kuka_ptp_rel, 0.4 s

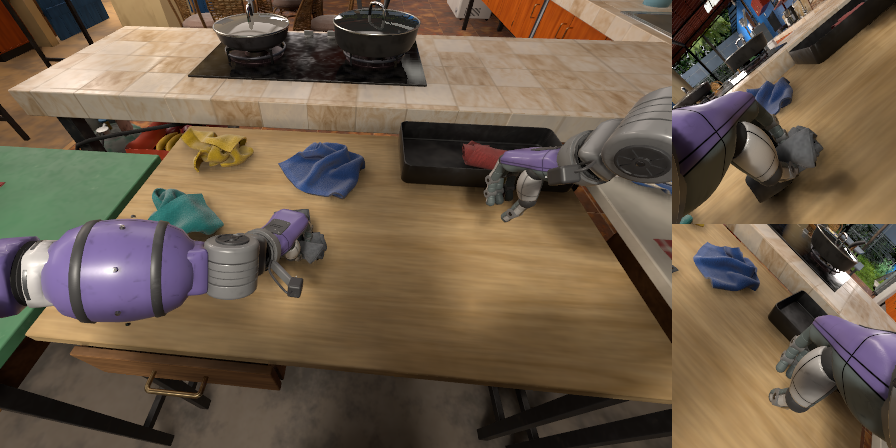R joints 114 73 -95 115 -116 53 -141, 517 -277 952, 0 0 -100, 98 20 0, 22, tips 15 28 124, 21 65 125, 4 65 125, -13 66 122. L joints 92 44 -101 113 3 -52 86, 524 69 829, 29 -10 -95, -90 31 -31, 15, tips 15 -30 125, 21 -61 125, 4 -60 125, -13 -56 122. Torso joints 426. Base. Head 0 49. Camera 166 0 1305, 66 0 -75, 0 -100 0

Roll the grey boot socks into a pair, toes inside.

R: PTP_REL {A1 0.07, A2 0.02, A3 0.05, A4 0.04, A5 0.05, A6 0.07, A7 -0.02}
R: GRIP(22.7)
L: PTP_REL {A1 4.98, A2 -1.39, A3 -1.84, A4 0.00, A5 11.65, A6 -1.72, A7 -4.18}
L: GRIP(0.0)
L: SET_index({index_x 0.1, index_y -1.0, index_z 0.5})
